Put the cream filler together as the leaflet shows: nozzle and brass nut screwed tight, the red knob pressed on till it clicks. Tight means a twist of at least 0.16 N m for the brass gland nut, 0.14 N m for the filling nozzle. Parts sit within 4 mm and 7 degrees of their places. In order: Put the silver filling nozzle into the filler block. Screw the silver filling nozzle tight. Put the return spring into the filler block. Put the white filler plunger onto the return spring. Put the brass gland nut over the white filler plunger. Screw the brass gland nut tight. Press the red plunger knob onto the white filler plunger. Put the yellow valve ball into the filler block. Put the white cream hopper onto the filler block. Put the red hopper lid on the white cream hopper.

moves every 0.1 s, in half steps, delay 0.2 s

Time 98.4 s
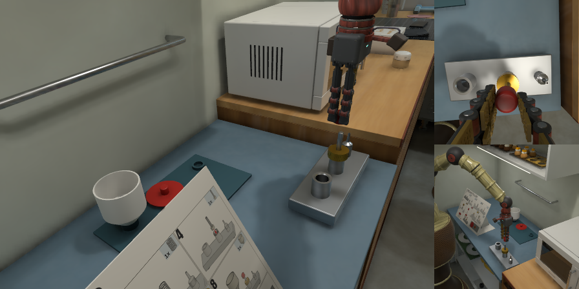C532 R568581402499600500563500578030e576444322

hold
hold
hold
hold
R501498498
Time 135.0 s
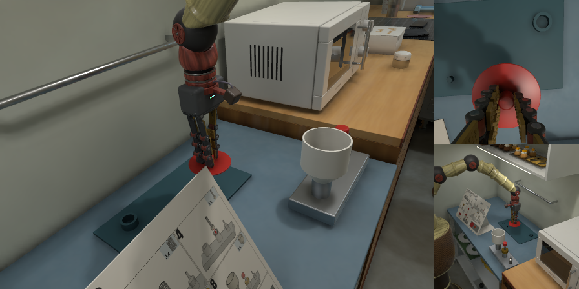C532 R491594390499600501562500578020e549460328

R605428489498502499500
R609438489
R615448487
R618460485
R613474482
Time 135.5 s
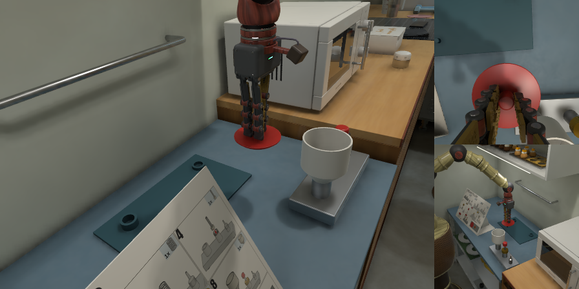C532 R519576387498600501563500578020e568441319

R603484484
R586492486
R565500488
R540512492499502497500
R518524496
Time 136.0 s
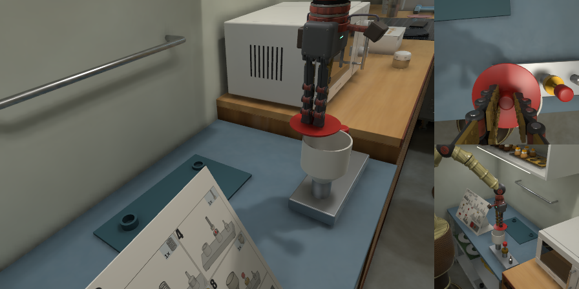C532 R547570382498600501563500578020e584432311

R505522498499500497500
hold
R501498498
hold
hold
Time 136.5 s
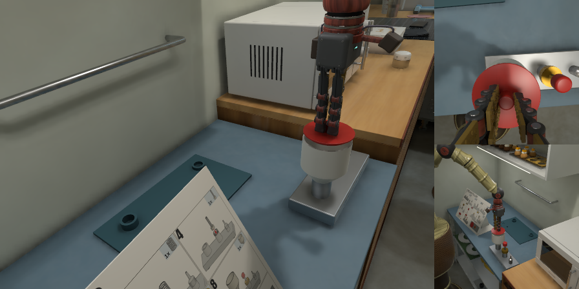C532 R553575382500600500563500578020e585433312

R501498498
R501500498
R501504498
R502506496
R502508496
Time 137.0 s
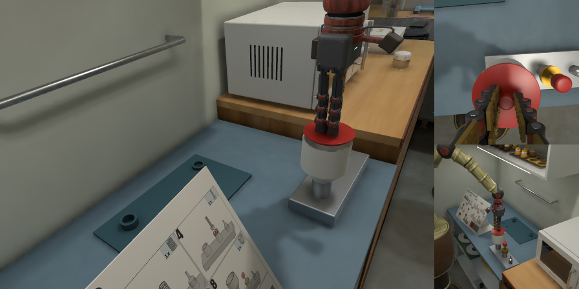C532 R553575382500600500563500578020e585433313

R502506496
R501506498
R501508498
R502506496
hold
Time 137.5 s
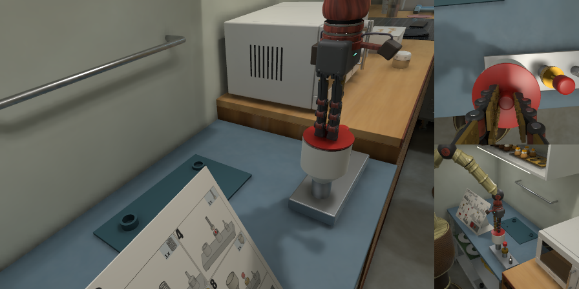C532 R553578382500600500563500578020e584435314

hold
R501498498500500500540
R501498498500500500540
R501498498500500500540
R502498496502500501540
R502498496502500501540
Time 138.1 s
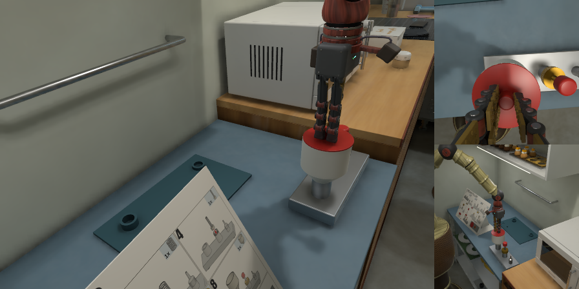C532 R553579382500600500563500578020e584435315

R501496498500500500540
R501496498500500500540
R499496497500500500540
R500496496500500500537
R501496498
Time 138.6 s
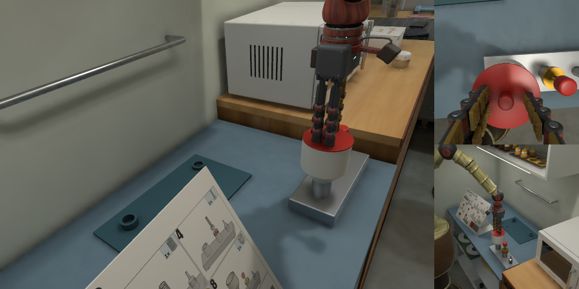C532 R553579382500600500563500578053e584435314

hold
hold
hold
hold
hold
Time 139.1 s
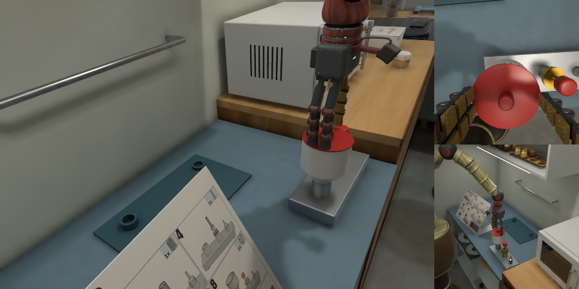C532 R553579382500600500563500578090e584435314

R502496496
hold
R501494498
R501484498
R501468498
R507454504
R517448515
R530452534
R540462552
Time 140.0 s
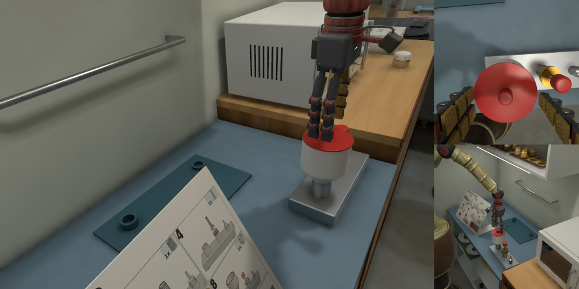C532 R553574382500600500563500578090e585433312

R546472560
R544478554
R535482541
R525488526
R515492515
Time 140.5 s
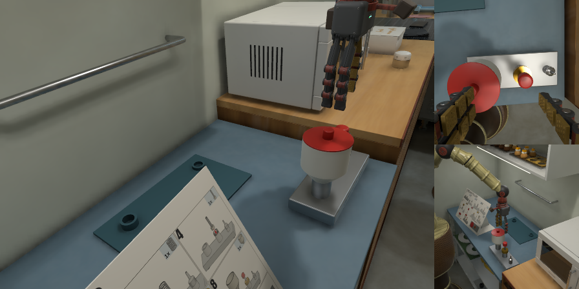C532 R563565395499600500563501578090e590432316

hold
hold
hold
hold
hold
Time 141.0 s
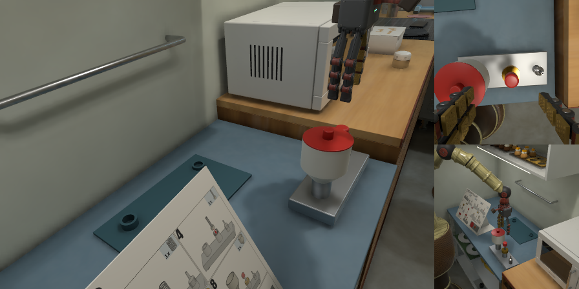C532 R567563400500600500563500578090e591433318

hold
hold
hold
hold
hold
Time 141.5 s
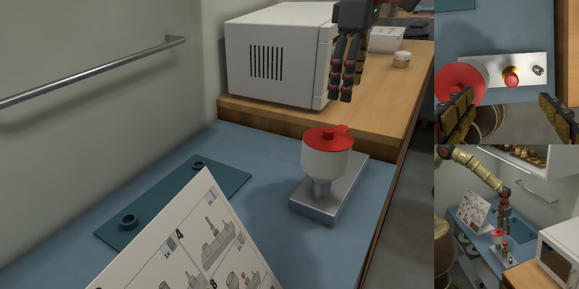C532 R567564400500600500563500578090e591433317

hold
hold
hold
hold
hold
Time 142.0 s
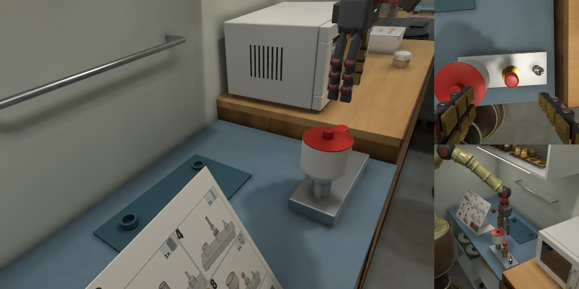C532 R567564400500600500563500578090e591433317

done
